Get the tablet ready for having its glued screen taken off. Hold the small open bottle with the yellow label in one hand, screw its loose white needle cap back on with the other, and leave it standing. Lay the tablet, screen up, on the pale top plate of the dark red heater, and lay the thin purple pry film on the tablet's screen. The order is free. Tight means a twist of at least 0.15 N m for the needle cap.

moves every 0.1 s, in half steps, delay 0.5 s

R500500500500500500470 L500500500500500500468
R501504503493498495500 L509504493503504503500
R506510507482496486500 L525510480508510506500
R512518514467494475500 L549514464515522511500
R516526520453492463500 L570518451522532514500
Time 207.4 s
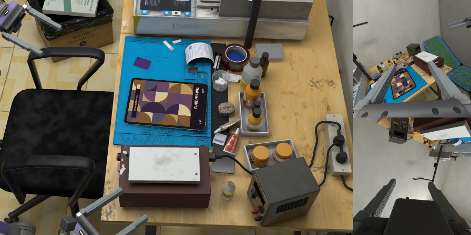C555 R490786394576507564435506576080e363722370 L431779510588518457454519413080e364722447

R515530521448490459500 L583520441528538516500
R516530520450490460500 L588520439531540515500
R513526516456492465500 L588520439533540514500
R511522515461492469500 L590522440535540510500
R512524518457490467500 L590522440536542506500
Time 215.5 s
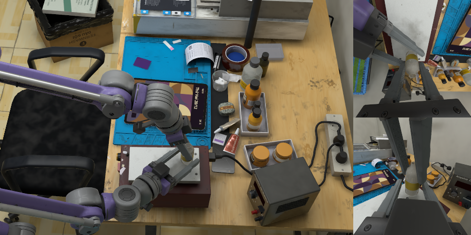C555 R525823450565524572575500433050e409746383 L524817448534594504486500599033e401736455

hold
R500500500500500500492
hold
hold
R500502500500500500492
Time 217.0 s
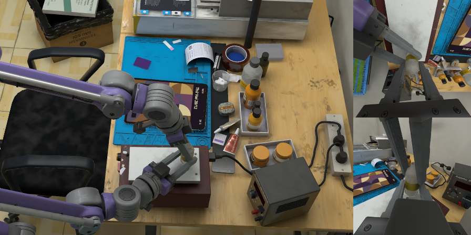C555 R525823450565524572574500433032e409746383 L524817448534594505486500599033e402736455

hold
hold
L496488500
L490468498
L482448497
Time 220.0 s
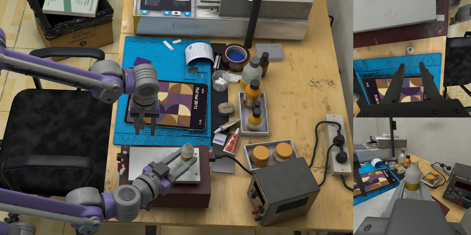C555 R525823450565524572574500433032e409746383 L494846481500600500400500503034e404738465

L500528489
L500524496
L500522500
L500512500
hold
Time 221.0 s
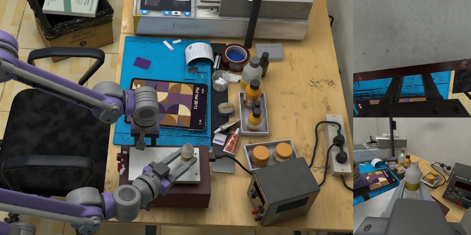C555 R525823450565524572574500433032e409746383 L494860473500600500400500504034e410742463

hold
L500500500500500500492
hold
L500500500500500500492
hold
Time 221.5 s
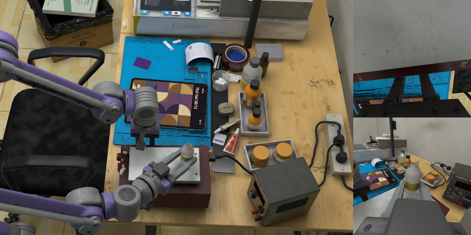C555 R525823450565524572574500433032e409746383 L494860473500600500400500504021e410742463

hold
L500480500
L500458500500498500500
L500440500500492500500
L500428500500484500500
L500412500500468500500
L501400498501454498500
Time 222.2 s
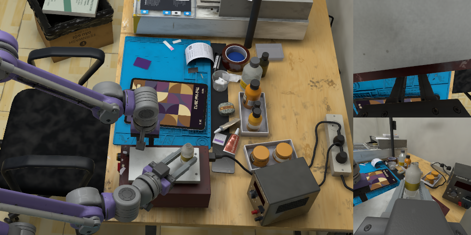C555 R525823450565524572574500433032e409746383 L494858473500600500400500504021e409742463

L501398498503448499500
L503404499502450501500
L503420499500458500500
L507436494501464498500
L524440479501460498500
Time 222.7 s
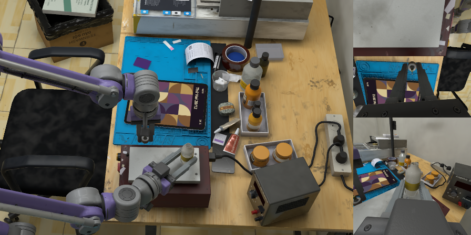C555 R525823450565524572574500433032e409746383 L494837473500600500402500481021e400735462

L542438461500452500500
L562450445500450500500
L575466434498454499500
L581474430498456499500
L578476431499456497500
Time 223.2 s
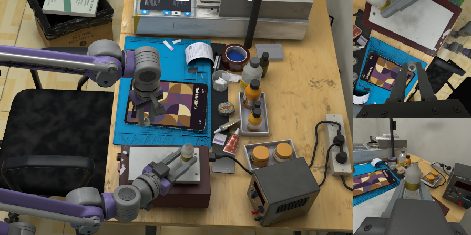C555 R525823450565524572574500433032e409746383 L497816471500600501418501443021e395732461

L568478441499462497500
L551482454501470498500
L528500475500482500500
L508516490
L500514500
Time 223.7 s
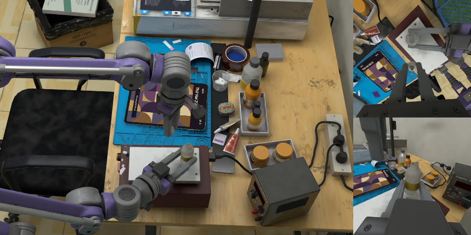C555 R525823450565524572574500433032e409746383 L516805454499600500450500414021e413745457

hold
hold
L504506502500500500490
L507512503
L506514502
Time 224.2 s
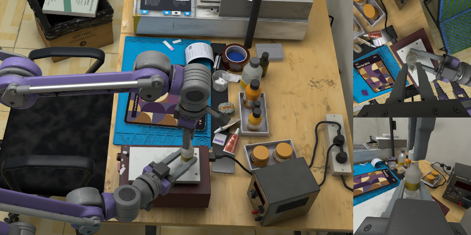C555 R525823450565524572574500433032e409746383 L523805448500600500463500407021e421755455

L502514501
L500512500
L500510500500504500500
L499506502500530500500
L500504500501558498500
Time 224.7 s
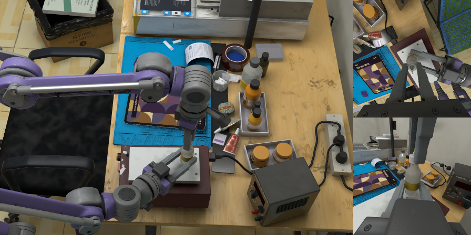C555 R525823450565524572574500433032e409746383 L524807448500600500463500407021e422756455

L500504500501582498500
L500504500500600500500
L500504500500608500500
L500504500500608500500
L500504500500608500500
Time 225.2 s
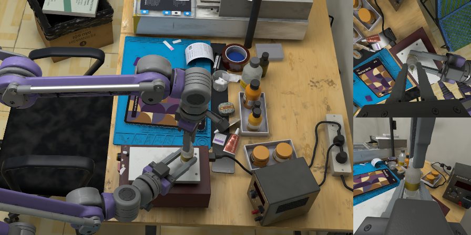C555 R525823450565524572574500433032e409746383 L524809448500600500444500417021e421755455

L500504500500608500500
L499504502501608498500
L499506502501608498500
L499504502500608500500
L500504500500608500500
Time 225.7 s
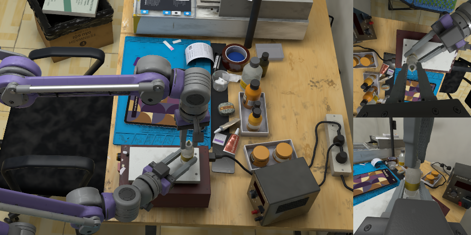C555 R525823450565524572574500433032e409746383 L524809448500600500400500498021e421755455

L502506501500608500500
L499504502500610500500
L499504502500610500500
L500504500501608498500
L502504501501608498500
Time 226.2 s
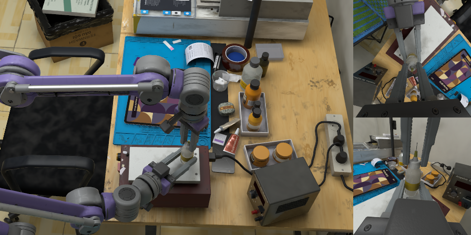C555 R525823450565524572574500433032e409746383 L523809448500600500444500583021e420754455

L502504501502608501500
L502506501502608501500
L502506501500608500500
L500504500500608500500
L500504500501608498500
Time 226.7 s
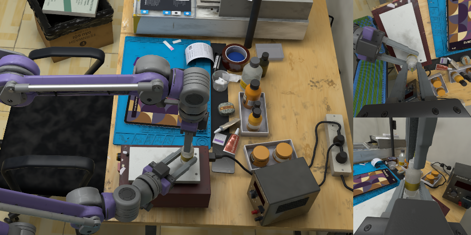C555 R525823450565524572574500433032e409746383 L523809448500600499539500592021e420754455

L502504501501610498500
L502504501500608500500
L502504501500598500500
L500504500500584500500
L500504500501568498500
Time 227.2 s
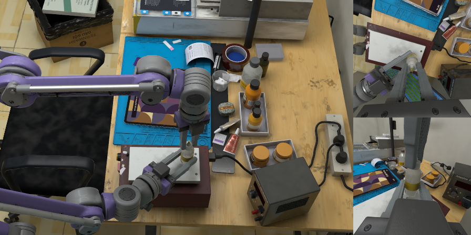C555 R525823450565524572574500433032e409746383 L523810448500600500598500518021e421754455

L500504500500552500500
L499504497500538500500
L499504497500526500500
L499504497500514500500
hold
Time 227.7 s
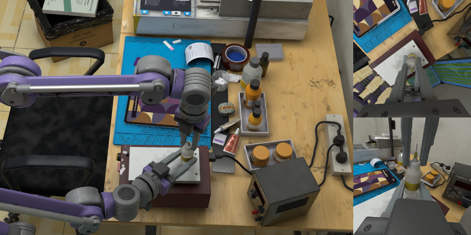C555 R525823450565524572574500433032e409746383 L524810449500600500581500441021e421754455

hold
L498504499499502502525
hold
hold
hold
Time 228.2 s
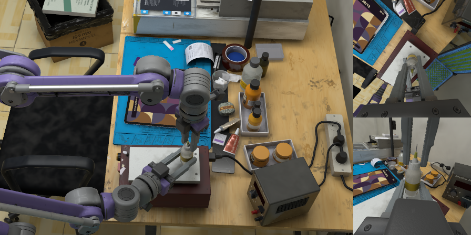C555 R525823450565524572574500433032e409746383 L524810449501600500568500427021e421754455

L500500500500502500500
hold
L500500500500492500500
L500500500500478500500
L500500500500458500500
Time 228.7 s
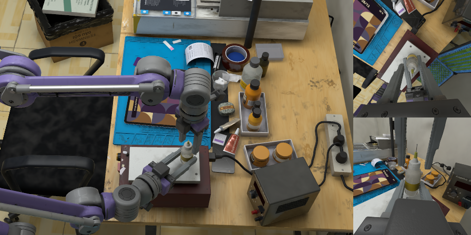C555 R525823450565524572574500433032e409746383 L524810449500600500567500426046e421754455

L500498500500436500500
L498500499500418500500
L498500499498406499500
L499502497494404498500
L500504500489408495500
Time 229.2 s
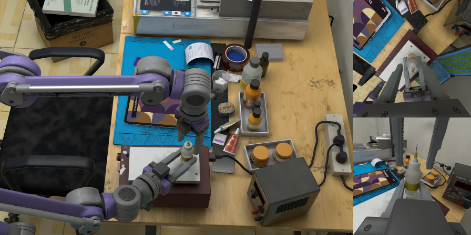C555 R525823450565524572574500433032e409746383 L524810449500600500579500438046e421754455

L500506500482412490500
L497504501478416486500
L497504501476420486500
L497506501474422485500
L499510502478432486500
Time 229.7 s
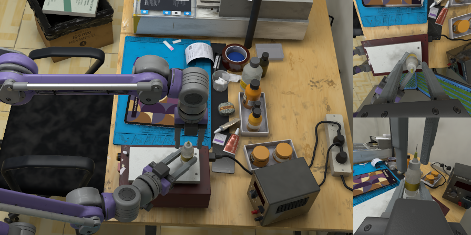C555 R525823450565524572574500433032e409746383 L524811448503600496599498516046e418751456

L502514501483450489500
L507520499490470494500
L510526496495486496500
L509522495500496500494
L503512497
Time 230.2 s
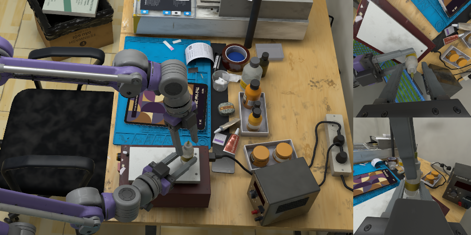C555 R525823450565524572574500433032e409746383 L523813449524596483562498578046e405738459

L500502500500500500500
hold
L500500500500500500494
hold
L502500501500500500494
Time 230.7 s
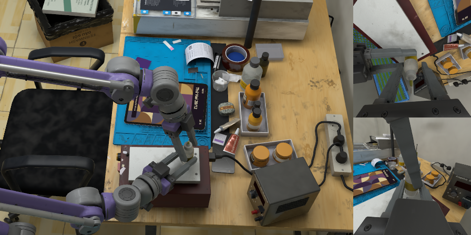C555 R525823450565524572574500433032e409746383 L525818448529594483550500587044e404738459

hold
L501500503
hold
L501500503500500500494
hold
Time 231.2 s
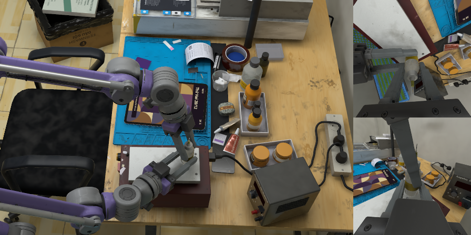C555 R525823450565524572574500433032e409746383 L525818448529594483550500587033e404738459

hold
R499500497500500500518
hold
hold
hold
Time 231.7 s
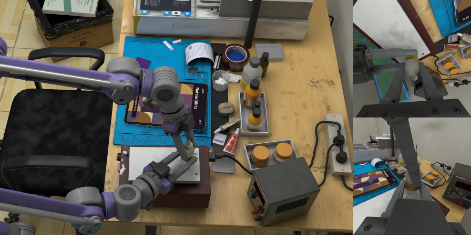C555 R525823450565524572574500433032e409746383 L525818448529594482550501587033e404738459

hold
hold
R492500492 L506500507
R479500478 L519500521
R461496469498504510510 L531500526
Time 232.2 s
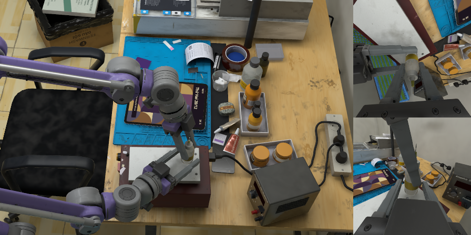C555 R525823450565525572574500433050e409746383 L525818448529594483550500587033e404738459

R443490465494510526500 L539500521
R435486469490516535500 L547500502
R437486474490518535500 L558500474501498498500
R445484477491522531500 L569506455501496498500
R446484478492524529500 L575516449500494500500
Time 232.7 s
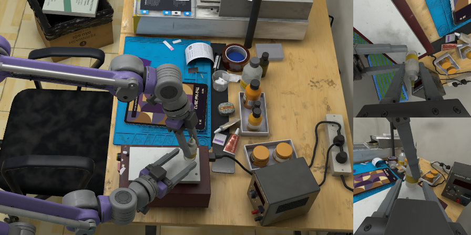C555 R521823446565527571574502432050e406743381 L529818451529594483550501587033e408741460

R446482480494526526500 L567538454500492500500
R446482480494528519500 L548566468501490498500
R444480479496530514500 L530584480499488497500
R440476477499530508500 L518592488500488500500
R446478478500528504500 L512582492500490500500
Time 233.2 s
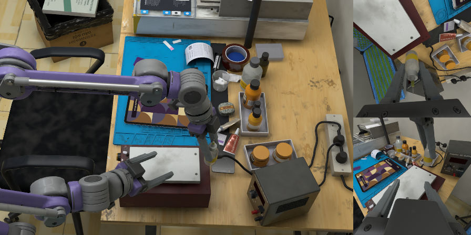C555 R504819439564552556558516420060e385729377 L545819445529594484548501588033e423757457

R459484483500524500500 L511564494500494500500
R474488489501516498500 L510548496
L512542496
L510532498
L505522498
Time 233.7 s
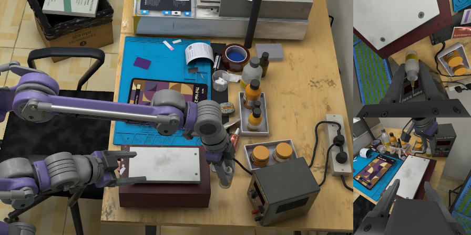C555 R489813433570561537533519407060e367722372 L553840439531594487539500592033e430770454

L501512498500500500515
R498500499
hold
hold
hold
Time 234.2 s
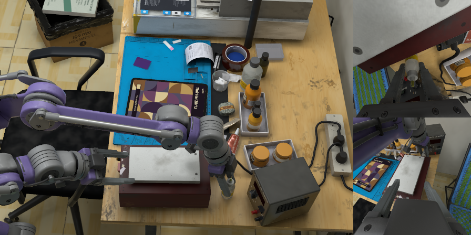C555 R486811432573560532526519405060e363722370 L556850438531594487538500593033e433777454

hold
hold
hold
L494480504
L486458507
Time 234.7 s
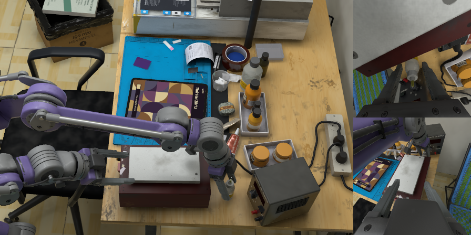C555 R485811432573560532526519405060e363722370 L556851438531594487538500593048e433777453

L479442509
L477434508500498500504
L478430511498496499500
L479432515495492502500
L477442523490480504500
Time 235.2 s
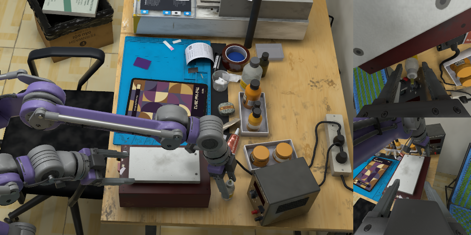C555 R486811432573560532526519405060e363722370 L554847439531594487538500593048e432773454

L475456535484468506500
L463476563478452511500
L450492590471438512500
L439498605469430513500
L438498608468428515500
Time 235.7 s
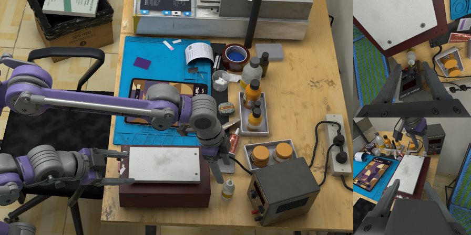C555 R485811432573560532526519405060e363722370 L548829442531594486530505595052e425761456

L438498608468426515500
L437500610466426514500
L440500609467428512500
L444500604469432513500
L452500584474442511500
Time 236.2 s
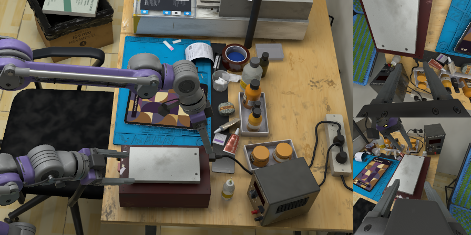C555 R485811432573560532526519405060e363722370 L535826466531593479473530592052e414747465

L461500568477452508500
L464502567477456508500
L460504576475452507500
L452512590470442509500
L445520603464434509500
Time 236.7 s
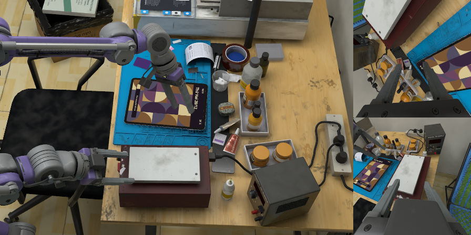C555 R485811432573560532526519405060e363722370 L519826494536589474423545545052e404739474

L442526608462430508500
L444528609462430508500
L444528609460432507500
L442528608458434507500
L442530608457436504500
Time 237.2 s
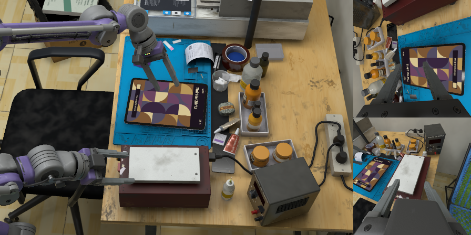C555 R485811432573560532526519405060e363722370 L507828516545585470411543489052e399738481

L445530607457438504500
L453534597462446504500
L465538579469456502500
L485540546482474501500
L502536516
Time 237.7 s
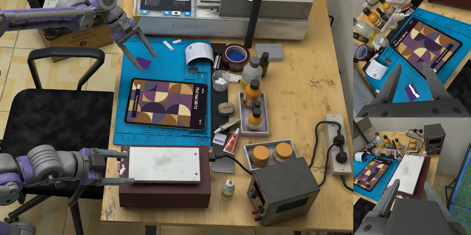C555 R485811432573560532526519405060e363722370 L492836545559576472437521425052e397741494

L506522502500498500500
hold
hold
hold
L510516498
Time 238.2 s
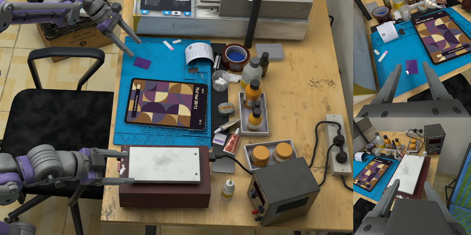C555 R485811432573560532526519405060e363722370 L485845562566571475465500406052e397749505

L519532497
L520540498
L518538499500498500500
L514530497
L508522497
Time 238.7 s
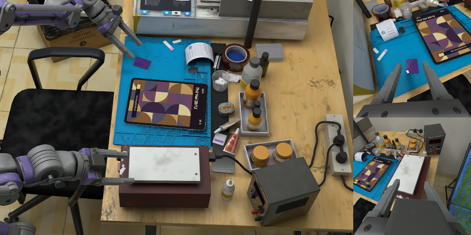C555 R485811432573560532526519405060e363722370 L485848562566571475465500406052e398750506

L504518500
L502516501
hold
L501502498
L501500498500500500494
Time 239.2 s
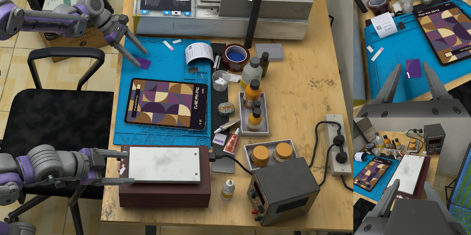C555 R485811432573560532526519405060e363722370 L490856562567571476466500406052e401756508

L500500500
L500500500500500500494
hold
L500500500500500500495
hold
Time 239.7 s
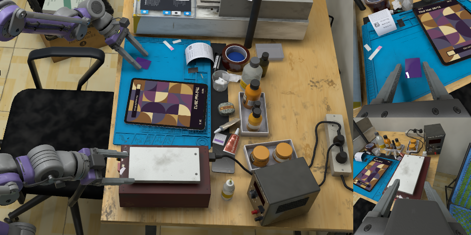C555 R485811432573560532526519405060e363722370 L490858561567571476466500406047e402757509

hold
hold
L500482500
L501462498
L501452487500498500500
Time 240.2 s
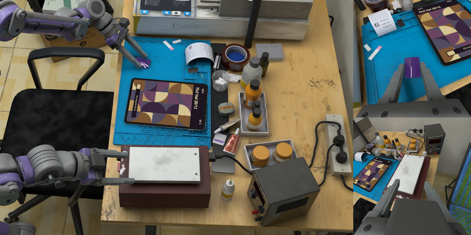C555 R485811432573560532526519405060e363722370 L490859562567571476466500406037e402757509

L505454472500496500500
L512470444500492500500
L516488420500488500500
L517498407500486500500
L518500404500486500500
L518500404500484500500
